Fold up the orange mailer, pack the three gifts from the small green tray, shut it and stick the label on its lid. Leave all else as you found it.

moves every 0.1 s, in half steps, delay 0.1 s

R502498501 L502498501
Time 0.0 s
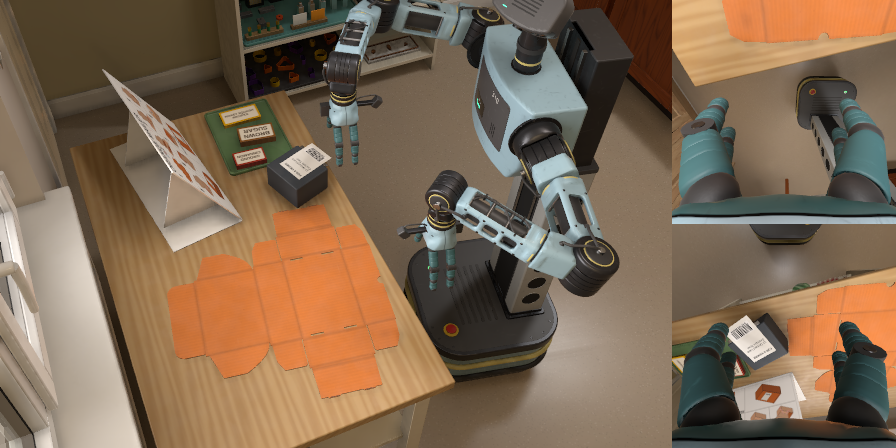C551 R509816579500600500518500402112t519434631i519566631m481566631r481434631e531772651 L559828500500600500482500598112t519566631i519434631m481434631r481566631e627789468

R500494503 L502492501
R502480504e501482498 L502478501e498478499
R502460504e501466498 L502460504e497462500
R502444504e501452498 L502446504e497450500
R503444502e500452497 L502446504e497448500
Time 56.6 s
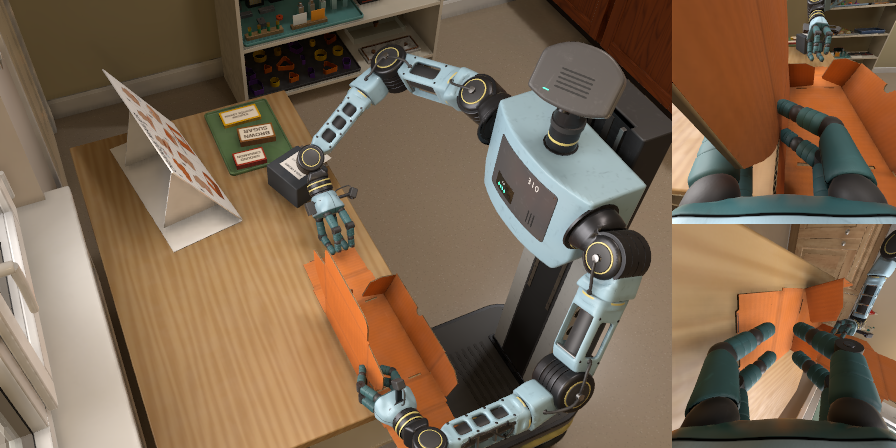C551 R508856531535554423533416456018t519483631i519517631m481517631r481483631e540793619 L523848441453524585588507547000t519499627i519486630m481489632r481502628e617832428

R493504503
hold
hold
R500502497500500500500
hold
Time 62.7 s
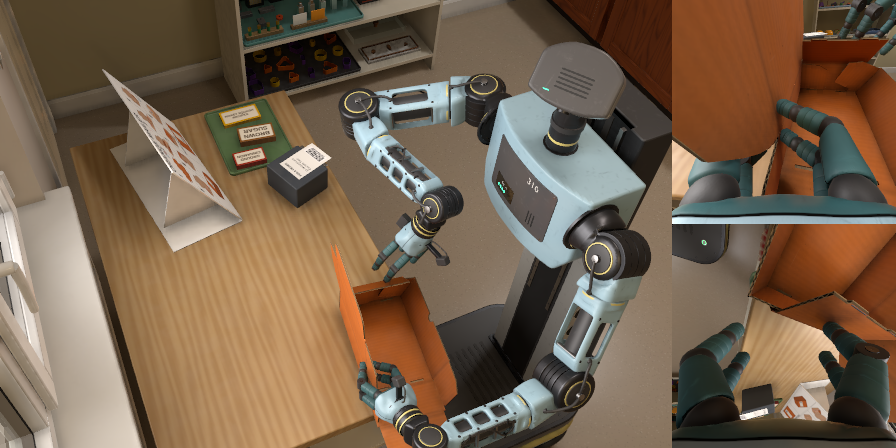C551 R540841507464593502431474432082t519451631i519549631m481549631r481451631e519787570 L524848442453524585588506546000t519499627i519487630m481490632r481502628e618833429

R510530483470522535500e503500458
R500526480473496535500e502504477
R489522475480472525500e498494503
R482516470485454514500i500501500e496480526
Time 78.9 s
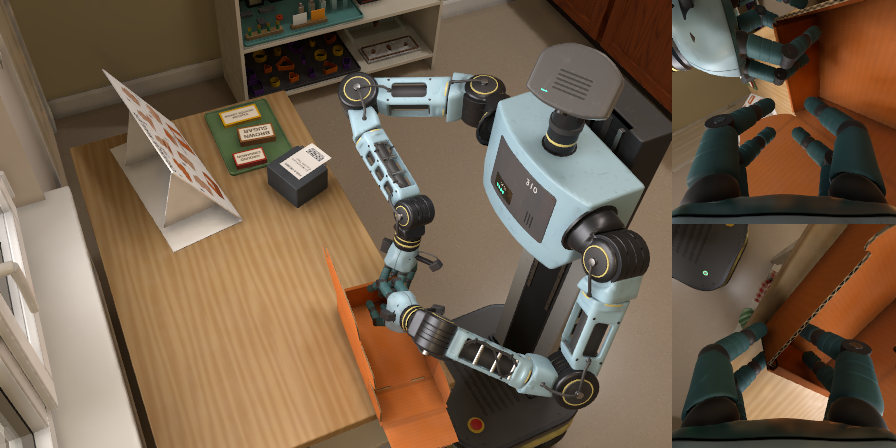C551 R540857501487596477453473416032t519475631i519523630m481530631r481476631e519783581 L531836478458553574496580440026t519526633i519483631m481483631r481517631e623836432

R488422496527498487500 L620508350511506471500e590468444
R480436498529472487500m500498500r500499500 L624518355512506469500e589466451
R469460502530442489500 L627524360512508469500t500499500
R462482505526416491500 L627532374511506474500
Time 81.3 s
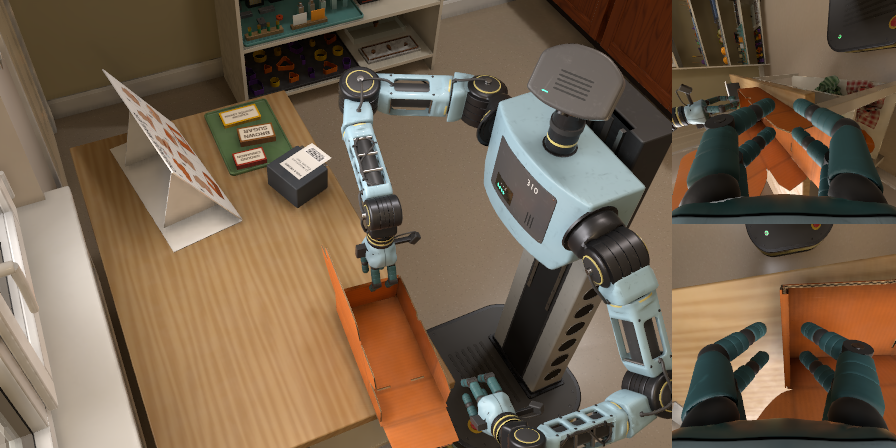C551 R529846501500600500528500404034t519475631i519525631m481525631r481475631e518775575 L577848432476553582515585449018t518517631i519483631m481483631r481517631e659825421

R496578502500494500500t500505500i500495500m500495500r500505500
R498572503503496502500t500505500i500495500m500495500r500505500
R499558502505496503500t500505500i500495500r500505500
R500540503507498505500t500505500i500495500m500495500r500505500
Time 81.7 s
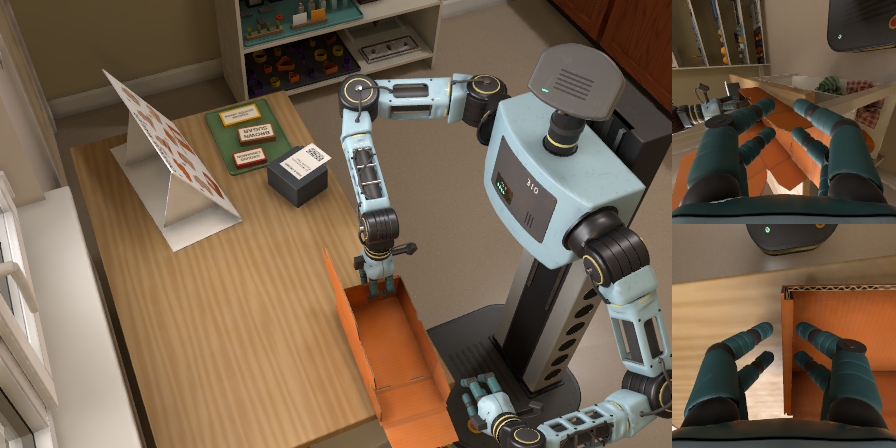C551 R528857501500600501531501405021t519482631i519519631m481519631r481481631e518780573 L577848432476553582515585449018t518517631i519483631m481483631r481517631e659825421

R502526501508500503500t500505500i500495500m500496500r500505500
R502514501t500505500i500495500m500496500r500505500
R500506503t500505500i500495500m500495500r500505500
R497502505502496501500t500505500i500495500r500505500 L502498511500496500500
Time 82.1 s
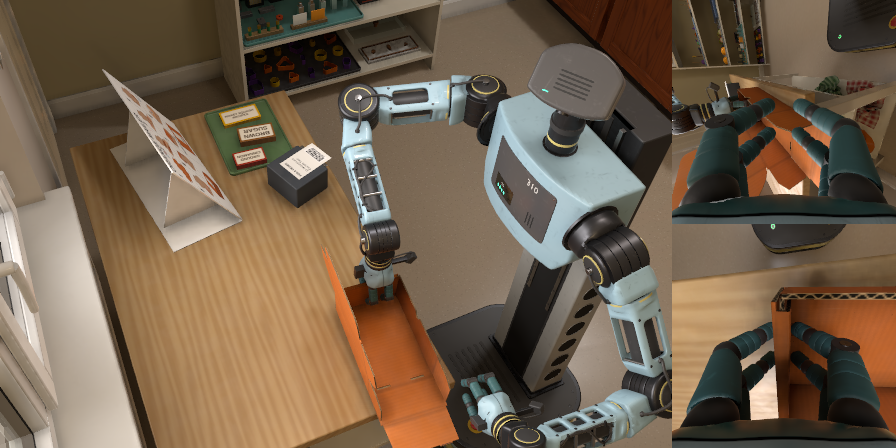C551 R528863501499600505531505405010t519488631i519514631m481515631r481487631e518782570 L577848432476553582515585449018t518517631i519483631m481483631r481517631e659825421

R489502509502492501500t499500500i500500499m500501500r500505500 L502498518500494500500
R478502514502488501500m500501500r500503500 L501498533500490500500
R470502518503484502500t500509495i500485493m500486494r500512494 L500500544500486500500
R466500520505482503500t500518491i500472486m500474487r500524486 L500500552500484500500
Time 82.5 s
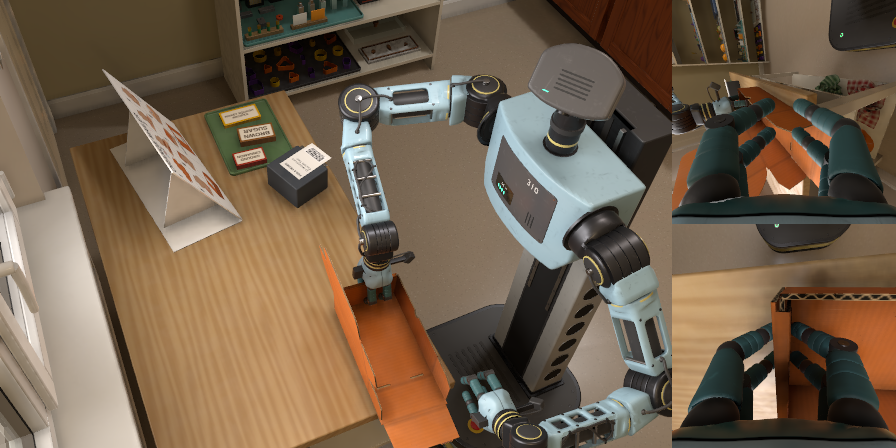C551 R527863502498600506534506406008t518490631i519514631m481514631r481490632e518782570 L577848434474553581517585450018t518517631i519483631m481483631r481517631e660826423

R465500522505482503500t500523487i500465479m500466479r500532478 L502498553500482500500
R469500519505486503500i500467480m500468480 L502498548500484500500
R474500516504490501500 L502498541500486500500
R485500511503498502500 L500498527
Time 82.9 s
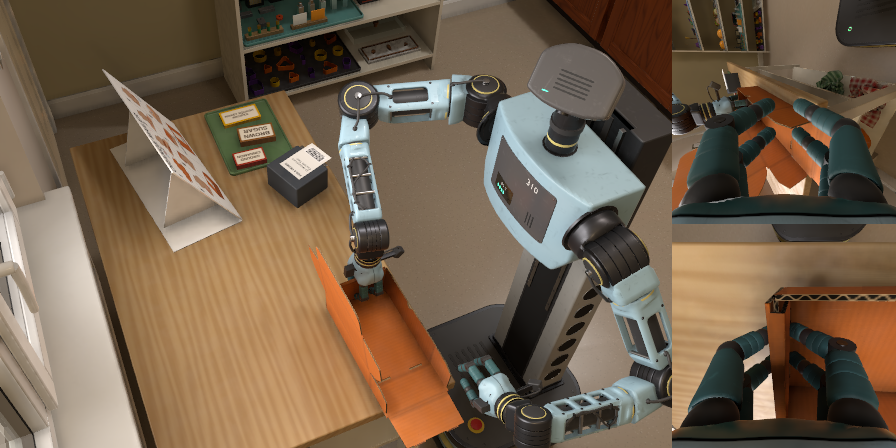C551 R521863505496600508543509410003t518492630i519511630m481511630r481492631e518781572 L577848442467553578521585452018t518517631i519483631m481483631r481517631e665827429

R491498506502502501500
hold
R499498502500504500500
hold
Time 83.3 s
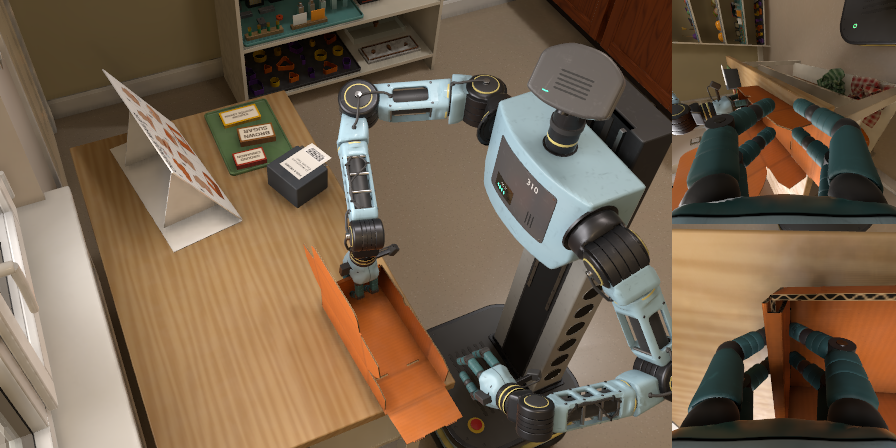C551 R519863506496599509544510411003t518492630i519511630m481511630r481492631e518781572 L576848446464553577523585452018t518517631i519483631m481483631r481517631e667828431

hold
hold
R502502501
R502506501 L502504504
R502510501 L501520513
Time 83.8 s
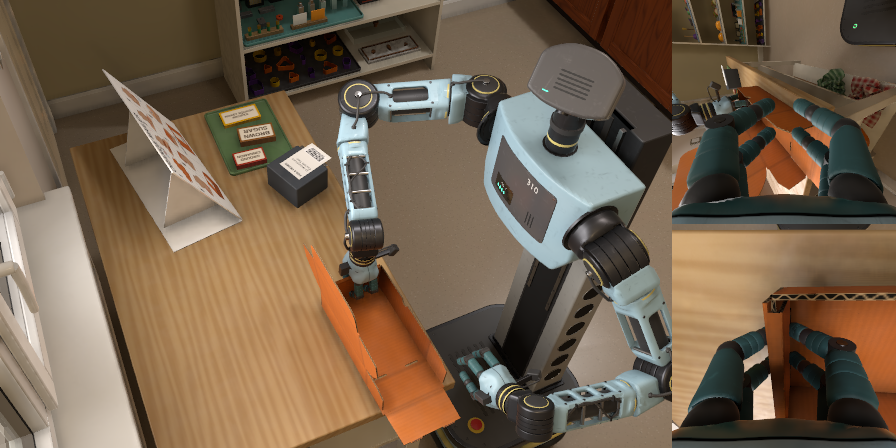C551 R519863506496600509543510410003t518492630i519511630m481511630r481492631e518781573 L576848446464553577523585452018t518517631i519483631m481483631r481517631e667828431

R500512503 L498540523500498500500
R500516503 L488558531499498502500
R500518503 L473562530499496502500
L450546518497498505500
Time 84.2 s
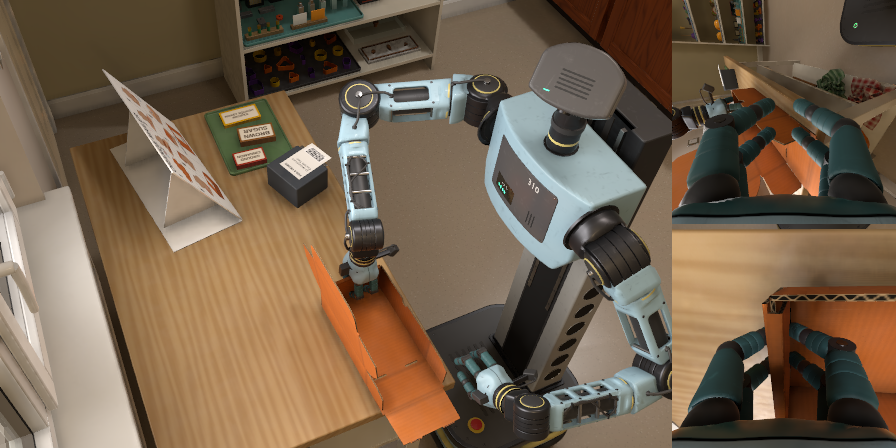C551 R519863506496600509543510410003t518492630i519510630m481511630r481492631e518781572 L576855449463553577523585453018t518517631i519483631m481483631r481517631e667829433

L431526507497498505500
L423508514495498507500
L428500532497498505500
L438498556497498505500
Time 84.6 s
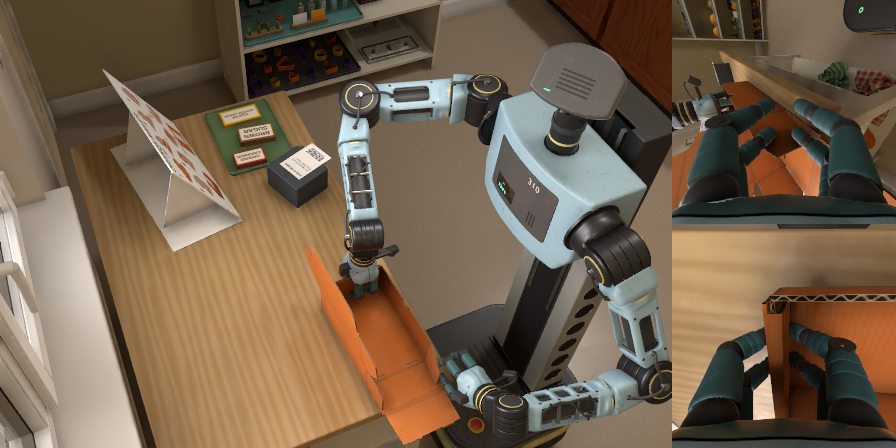C551 R519863506496600509543510410003t518492630i519510630m481511630r481492631e518782572 L565859451461553576521585451018t518517631i519483631m481483631r481517631e660832433

L445498574m500499501
L449498584500500500500
L455498586m500495502e463524528
L464498575m500492503
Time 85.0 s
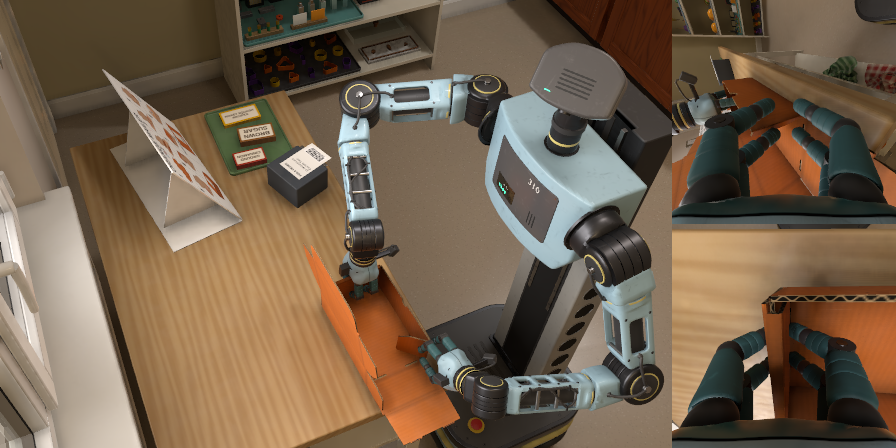C551 R519863506496600509543510410003t518492630i519510630m481511630r481492631e518782572 L556859462460553575520585451018t518517631i519483631m481488629r481517631e654836435

L475498551501500498500m500493502
L493498517
L507500483m500497501
L528500441
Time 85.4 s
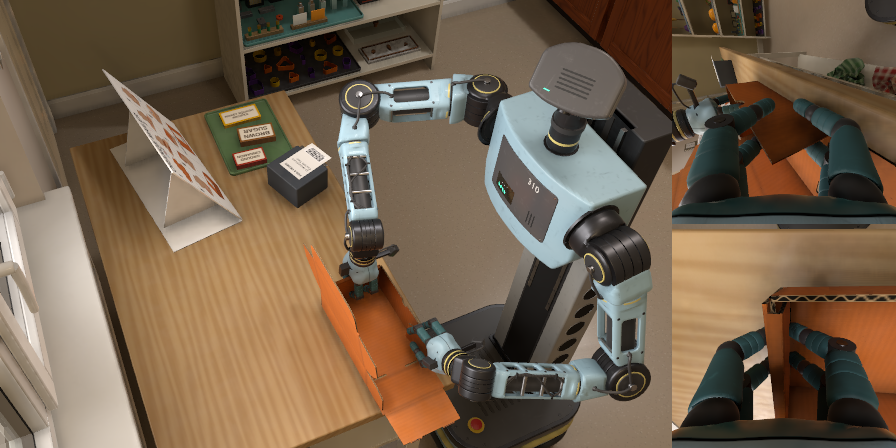C551 R519863506496600509543510410003t518492630i519510630m481511630r481492631e518782572 L553859470461553575521585451018t518517631i519483631m481481632r481517631e649838438

L541500409
L545500397501500498500m500501500
L538500406
L524500436m500502499
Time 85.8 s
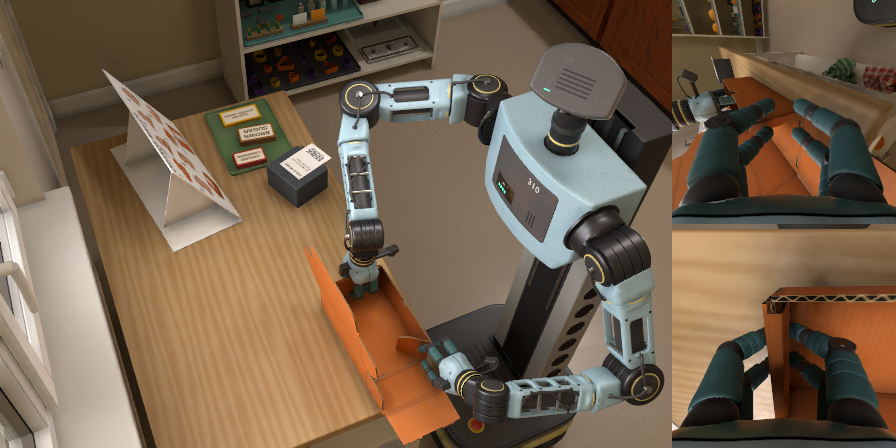C551 R519863506496600509543510410003t518492630i519510630m481511630r481492631e518782572 L559859456461553575521585452018t518517631i519483631m481480632r481517631e654835434

Lm500502499
Lm500502499
hold
hold
